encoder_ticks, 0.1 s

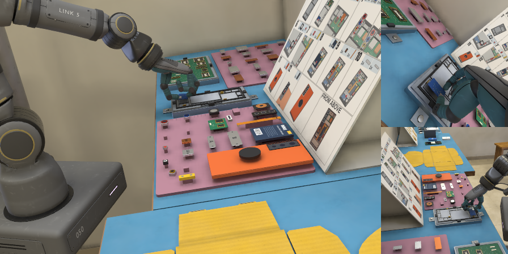R joints -37 -16 9 131 -26 30 41, 339 244 25, 6 0 -100, 91 40 5, 8, tips 15 25 90, 15 54 92, 5 37 56. Torso joints 368. Base. Camera 667 -633 352, -32 86 -39, 95 28 -14
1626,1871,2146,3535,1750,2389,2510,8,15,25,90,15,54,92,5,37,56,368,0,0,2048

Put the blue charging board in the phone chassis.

1629,1869,2149,3550,1733,2365,2503,0,15,28,89,15,50,90,5,37,56,368,0,0,2048
